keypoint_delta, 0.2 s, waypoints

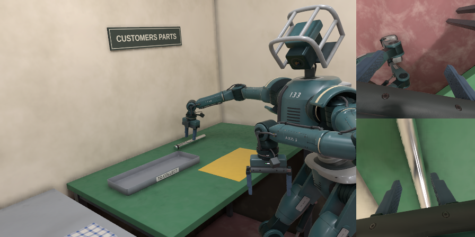R 26 525 1788, -13 98 13, 70 18 -69, 53. L 256 473 891, 0 100 0, -96 1 27, 110. Base. Camera 571, -2 22 98, 100 10 0

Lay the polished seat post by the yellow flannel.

R499505498500500500500500500 L500500500500500498501500501 B500500500
